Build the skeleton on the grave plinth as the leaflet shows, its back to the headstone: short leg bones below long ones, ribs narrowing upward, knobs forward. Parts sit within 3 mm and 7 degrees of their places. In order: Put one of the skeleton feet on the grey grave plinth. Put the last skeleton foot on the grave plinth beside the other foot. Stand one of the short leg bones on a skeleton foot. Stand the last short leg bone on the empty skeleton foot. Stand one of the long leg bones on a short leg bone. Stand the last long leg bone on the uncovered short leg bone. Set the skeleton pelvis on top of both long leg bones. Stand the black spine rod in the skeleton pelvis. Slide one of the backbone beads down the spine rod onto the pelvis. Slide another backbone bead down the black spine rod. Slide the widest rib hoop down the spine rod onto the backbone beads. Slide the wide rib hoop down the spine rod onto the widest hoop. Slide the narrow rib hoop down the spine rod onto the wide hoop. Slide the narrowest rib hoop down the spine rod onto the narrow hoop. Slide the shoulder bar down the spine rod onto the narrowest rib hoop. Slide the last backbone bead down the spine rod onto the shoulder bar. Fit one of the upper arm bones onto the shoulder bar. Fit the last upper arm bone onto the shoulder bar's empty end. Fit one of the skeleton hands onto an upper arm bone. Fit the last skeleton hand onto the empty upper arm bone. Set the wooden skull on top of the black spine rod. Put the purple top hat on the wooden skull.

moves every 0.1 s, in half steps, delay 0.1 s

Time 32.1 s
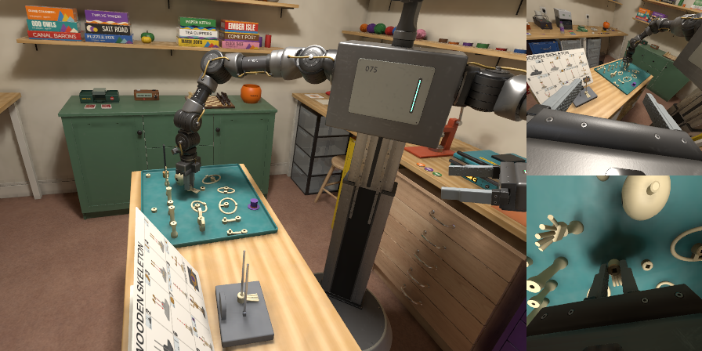C526 R435670546500600500542500591022e460548570 L594564386420528554556500583110e704540392

R500502500
hold
hold
R500510500
R500520500
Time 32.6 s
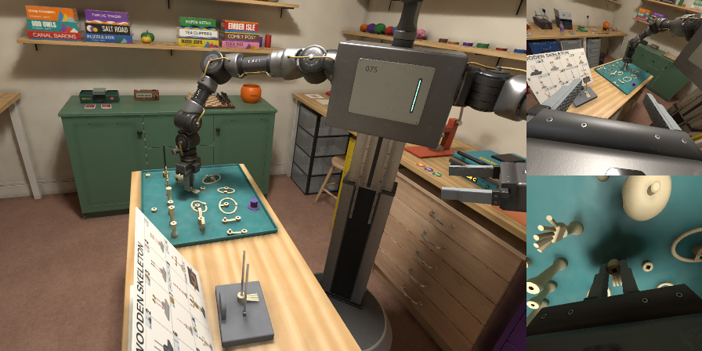C526 R435671546500600500542500591022e460549570 L594564386420528554556500583110e704540392

R500520500
R499514503
hold
hold
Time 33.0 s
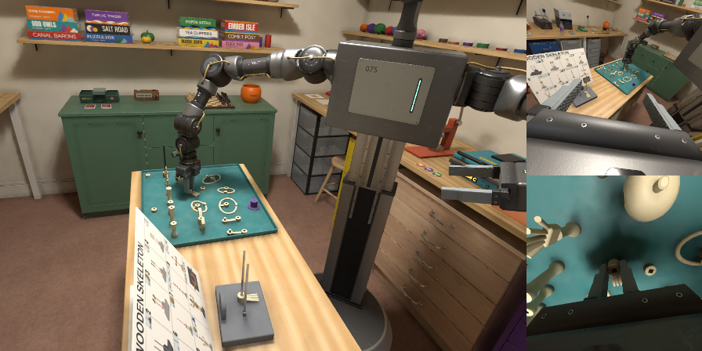C526 R435674547500600500542500591022e460552569 L594564386420528554556500583110e704540392

R500500500
hold
hold
R500502500
R500504500
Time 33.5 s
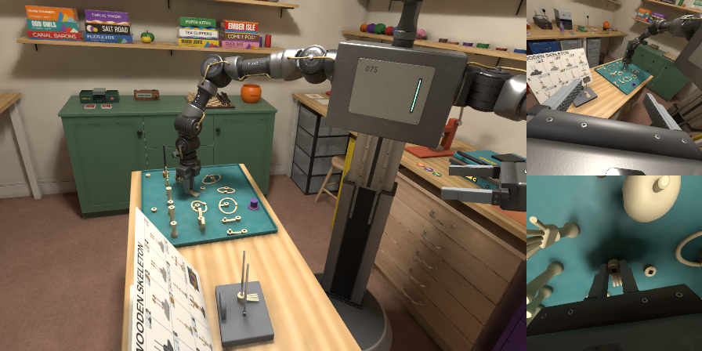C526 R435675547500600500542500591022e460552569 L594564386420528554556500583110e704540392

R500506500
R500508500
R502508499
R502506499
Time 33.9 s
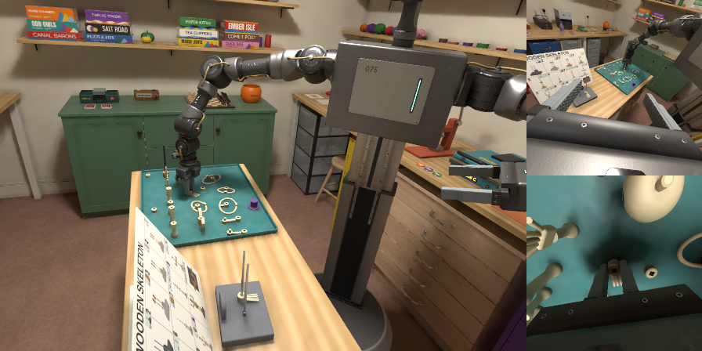C526 R435676547500600500542500591022e460553568 L594564386420528554556500583110e704540392

R500500500
hold
hold
hold
